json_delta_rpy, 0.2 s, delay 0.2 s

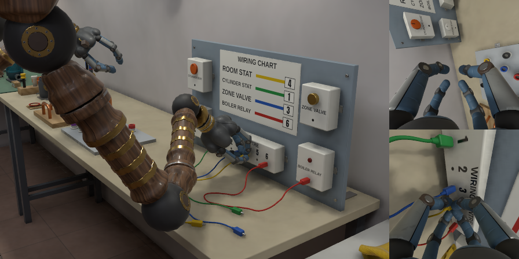R 775 -5 89, 75 -7 -66, 40 -75 53, 8, tips 0 -19 177, 6 -4 171, -4 9 172, -19 6 178. L 578 519 333, 72 -24 -65, -67 -52 -54, 38, tips 0 29 179, 29 0 179, 0 -28 179, -29 0 179. Base. Camera -176 -1100 632, 54 78 -30, 82 -57 -1

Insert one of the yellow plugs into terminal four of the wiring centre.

{"right": {"position": {"x": -8.6, "y": -0.8, "z": 2.5}, "grip": 0.12, "thumb": {"thumb_x": 0.0, "thumb_y": -7.5, "thumb_z": 0.1}, "index": {"index_x": 11.1, "index_y": 1.8, "index_z": 3.8}, "middle": {"middle_x": 1.0, "middle_y": 8.8, "middle_z": 3.6}, "ring": {"ring_x": -6.0, "ring_y": -2.4, "ring_z": 0.9}}, "left": {"position": {"x": 7.9, "y": -44.2, "z": -17.0}, "rotation": {"roll": -0.1, "pitch": 0.0, "yaw": -2.0}}}
